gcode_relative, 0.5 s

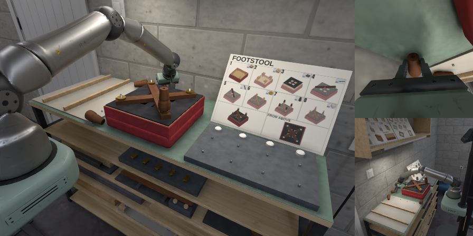R 794 68 24, 34 40 -85, -76 65 0, 33. Base. Camera -92 -505 457, 75 42 -51, 49 -87 2

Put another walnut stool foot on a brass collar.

G91 G1 X-16.2 Y-8.4 Z58.8 A-2.2 B1.9 C1.4 S23.4
